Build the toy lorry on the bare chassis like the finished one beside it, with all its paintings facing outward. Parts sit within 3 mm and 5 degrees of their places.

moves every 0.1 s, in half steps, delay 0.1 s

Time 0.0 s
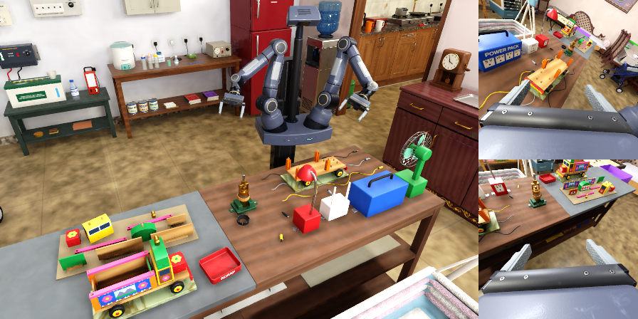C532 R489689659484559421402482506110e558612732 L651684651436540435424469556110e663613745

hold
R500494500 L500494500
R500482500e500482500 L500482500e500482500
R500464502e498464500 L500464500e500464500
R498452502e500454500 L500452500e500454502
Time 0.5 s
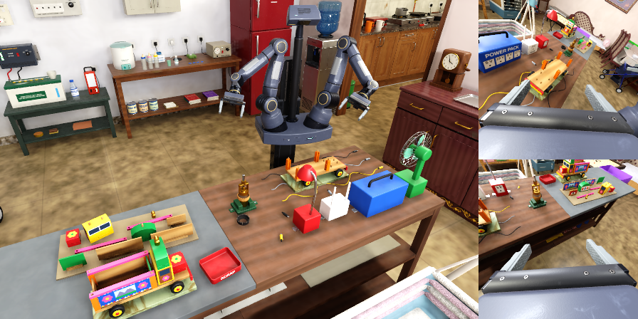C532 R489686659484559421402482506110e559611732 L651681651436540435424469556110e663612745

R500446500e508458500 L500446502e494456506
R500448500e506458500 L500448502e494456506
R500458500e500458500 L500456500e500458500
R500460500e498456500 L498458500e502458498
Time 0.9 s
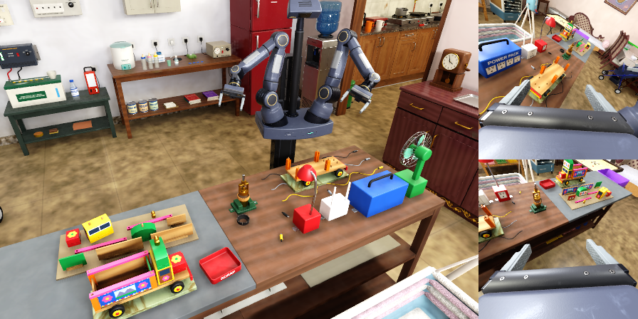C532 R489675659484559421402482506110e560602732 L651671651436540435424469556110e662602746

R498464500e494456500 L498462500e502458496
R498472500e490458500 L500474500e506460492
L500490500
hold
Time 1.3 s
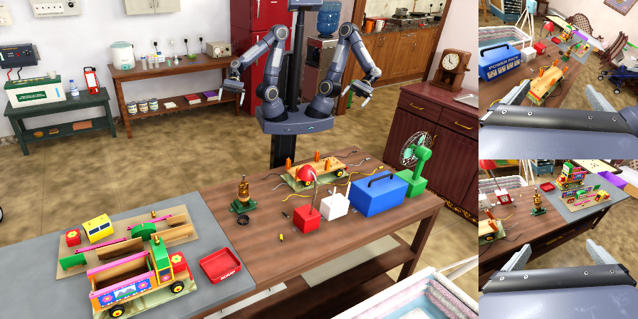C532 R488669659484559421402482506110e558592732 L651664651436540435424469556110e663592745

hold
R500498502
hold
hold
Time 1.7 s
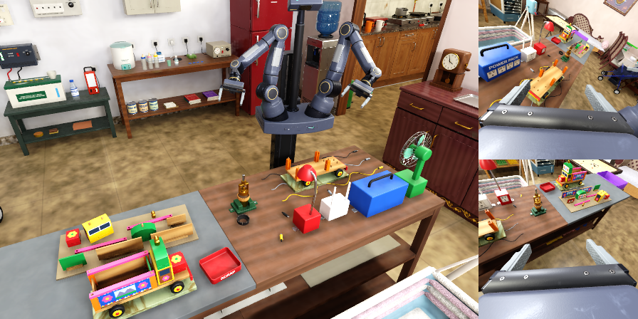C532 R489669659484559421402482506110e558592732 L651664651436540435424469556110e663593745

B500496502
B499491506
B498485510
B497479514
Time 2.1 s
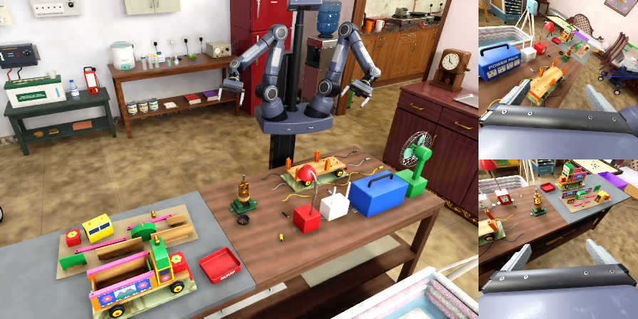C532 R487669657485559421402482505110e557592732 L650664651436540434423469556110e661593745

B496473517
B496467521
B496462524
B495457527
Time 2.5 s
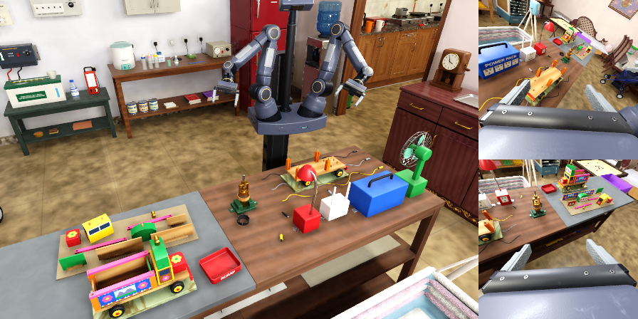C532 R480669652489559420402482500110e546592730 L642664654440540431420469551110e650593748

B495452530
B494447534
B494444536
B494439539
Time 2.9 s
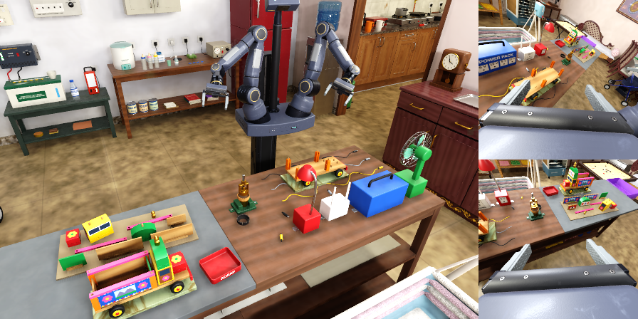C532 R467669640496559419402482491110e527592725 L629664658446540425416469544110e629593752

B494436541
B494432544
B493431544
B493427547
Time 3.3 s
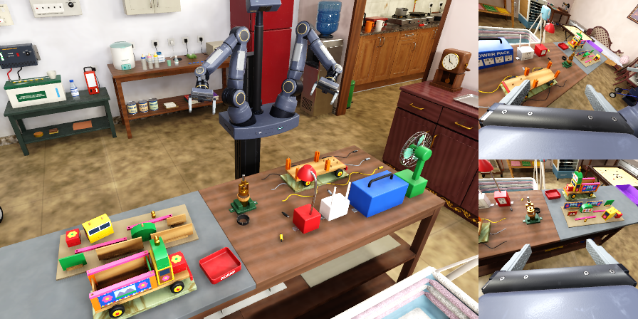C532 R452669624506559419404482479110e502592715 L611664661456540419411469533110e600593754

B493427547
B493425548
B493425548
B493422550
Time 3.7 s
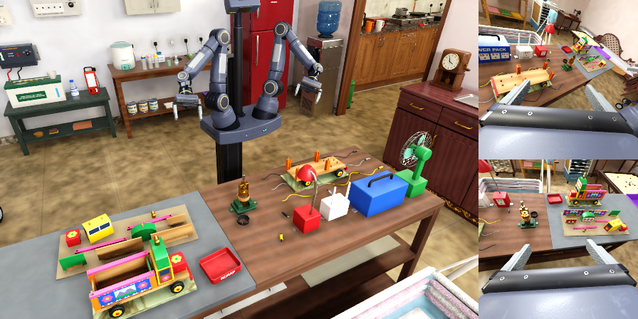C532 R437669600519559421408482464110e468592696 L587664661469540414407469519110e558593751

B493423549
B493424549
B493427547
B493426547
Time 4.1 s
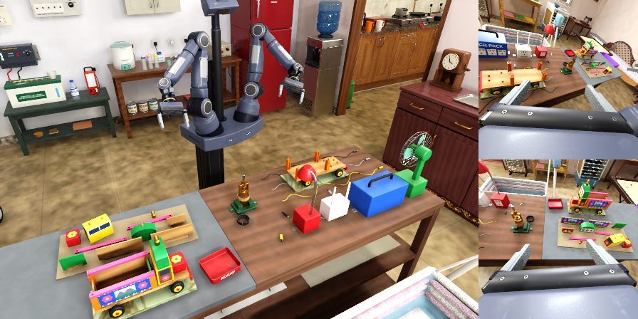C532 R425669576530559425414482452110e443592675 L566664658482540410405469505110e524593743

B493429545
B494432543
B494436541
B494437541
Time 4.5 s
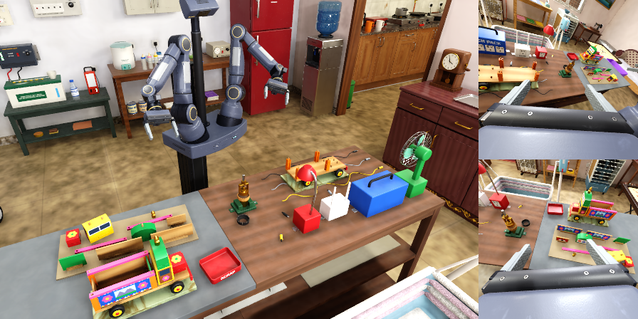C532 R419669556538559429420482442110e428592659 L549664653492540409405469495110e502593735

B494442537
B494445535
B494450532
B495455529
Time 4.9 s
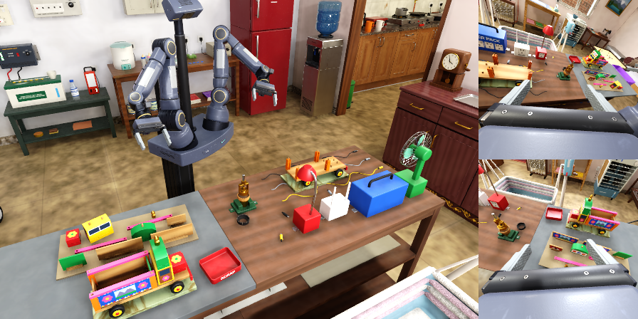C532 R415669534547559434428482433110e410592636 L532664647503540408406469483110e472593720

B496459527
B496464523
B496470519
B497476515
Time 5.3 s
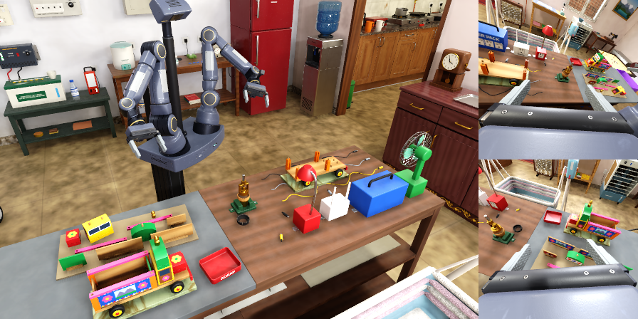C532 R414669521551559437433482428110e401592622 L523664642509540409408469477110e458593711

B498482512
B499488508
B499494504
hold
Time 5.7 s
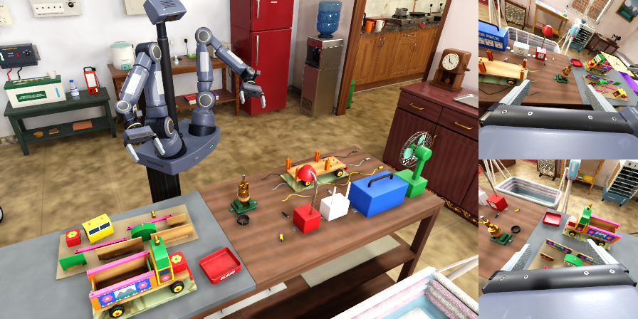C532 R414669517553559439435482427110e399592617 L520664640512540409408469475110e453593707

hold
hold
hold
R500498498500500500460
R504492486500498500460
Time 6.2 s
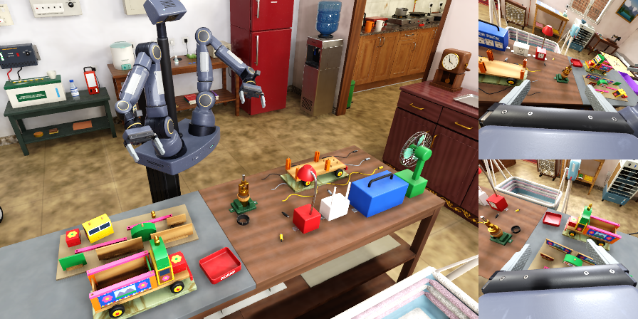C532 R414669517553559438435482427110e399592617 L520664640512540409408469475110e453593708

R507490474502494500460
R513510464504484500500
R517532459506474502460
R519548457508468504460
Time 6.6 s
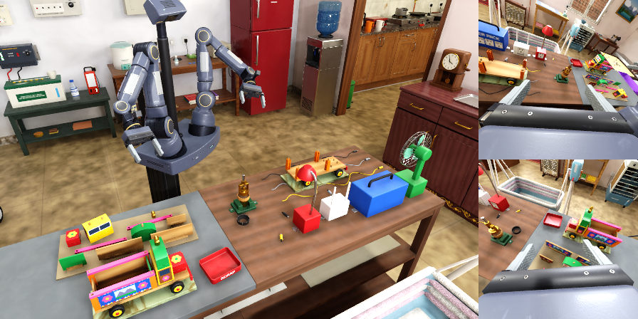C532 R415668513556560442439483423089e396591611 L520664640512540409408469475110e453593708

R519556457510466504460
R519558459508464504467
R517562461508464504500
R517564463508462506500
